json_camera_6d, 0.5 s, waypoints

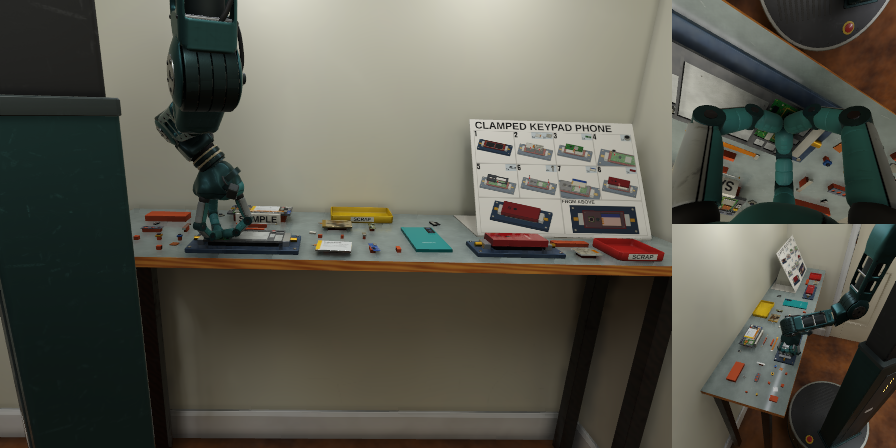R -237 32 875, -3 96 29, -100 -2 -3, 3, tips 0 -11 133, 8 5 133, -8 5 133. Base. Camera 296, 3 -96 -28
{"arm": {"position": [-0.237, 0.032, 0.875], "rotation": [0.023, 0.288, -0.957, -0.999, -0.019, -0.030], "gripper": 0.003, "thumb": [0.000, -0.011, 0.133], "index": [0.008, 0.005, 0.133], "middle": [-0.008, 0.005, 0.133]}, "base": [0.000, 0.000, 0.000]}

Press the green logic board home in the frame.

{"arm": {"position": [-0.238, 0.037, 0.875], "rotation": [0.025, 0.278, -0.960, -0.999, -0.023, -0.033], "gripper": 0.000, "thumb": [0.000, -0.002, 0.129], "index": [-0.005, -0.003, 0.125], "middle": [0.004, -0.003, 0.125]}, "base": [0.000, 0.000, 0.000]}
